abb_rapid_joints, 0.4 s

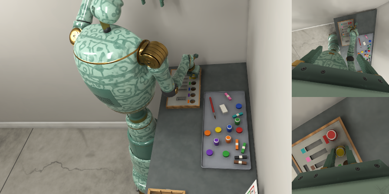R joints 8 -2 -8 80 23 -81 22, 445 -174 37, 32 5 -95, 16 -99 0, 30. L joints 135 2 -95 78 -87 118 -143, 345 -47 637, 0 0 -100, 0 -100 0, 110. Torso joints 521. Base. Camera -741 -918 1390, 48 51 -72, 53 -82 -23
T_ROB_R: MoveAbsJ [8.3,-2.2,-7.8,80.3,22.6,-81.3,22.3], vmax, fine, tool0;
T_ROB_R: g_MoveTo 30.4;
T_ROB_L: MoveAbsJ [134.6,2.1,-94.8,78.0,-87.0,118.4,-143.5], vmax, fine, tool0;
T_ROB_L: g_MoveTo 110.0;
Set_torso [520.8];
Set_base [0.0,0.0,0.0];

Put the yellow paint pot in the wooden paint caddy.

T_ROB_R: MoveAbsJ [8.1,-2.1,-7.8,80.3,22.6,-81.1,22.2], vmax, fine, tool0;
T_ROB_R: g_MoveTo 40.4;
Set_base [0.0,0.1,0.0];
